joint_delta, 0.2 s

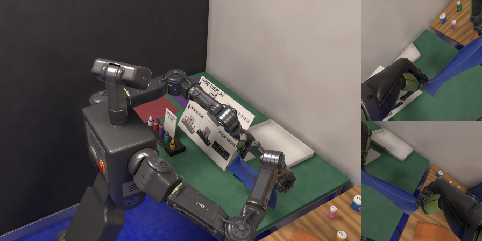R joints 58 62 -49 105 -112 75 -145, 510 -294 224, -11 13 -98, 99 8 -10, 0, tips 18 38 124, 21 54 125, 5 52 122, -13 55 122, -27 57 109. L joints 94 3 -95 84 63 -80 80, 508 -90 224, -10 3 -99, -99 7 10, 0, tips 11 -43 124, 24 -46 124, 4 -55 127, -12 -47 121, -27 -49 109. Torso joints 473. Base. Camera -348 -1101 1347, 39 70 -59, 88 -48 1

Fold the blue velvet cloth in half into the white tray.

Rt500506498i500495498m500496498r500500500l500500500 Lt506476490i496509496m501511495r500500500l500500500 B500500500
